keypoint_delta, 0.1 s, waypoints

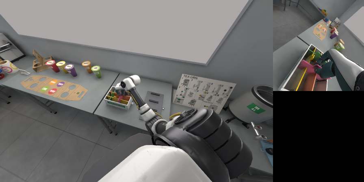R -137 617 471, -8 100 6, -95 -9 31, 0, tips 15 38 124, 23 52 126, 7 52 125, -10 43 56, -22 42 51. Base. Head -35 50. Camera 742, 0 77 63, 100 0 0

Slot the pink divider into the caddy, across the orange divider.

R500521501500500498500500498t502515494i498493497m499493496r500499500l501499501 B500500501 E502500
